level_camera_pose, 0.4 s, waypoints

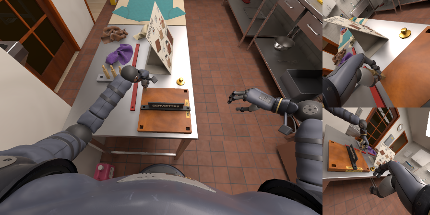R 331 503 305, -31 91 28, -68 -42 61, 34, tips 15 22 125, 24 71 126, 6 72 125, -10 40 66, -21 39 60. L -91 599 499, 0 100 3, -26 3 -96, 4, tips 16 -36 124, 23 -48 122, 10 -62 125, -10 -43 56, -22 -42 51. Base. Head 5 60. Camera 676, 0 87 50, 100 0 0
R583626326469591528432458561034t500500500i500500500m500500500r500500500l500500500 L477650375500600503474503404004t500500500i500500500m500500500r500500500l500500500 B500500500 E500500

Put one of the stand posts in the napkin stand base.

R583626326469591528432458561035i500501500r500500499 L477651375500600502475502403000t503470485i498506497m496520490r500501501 E505498
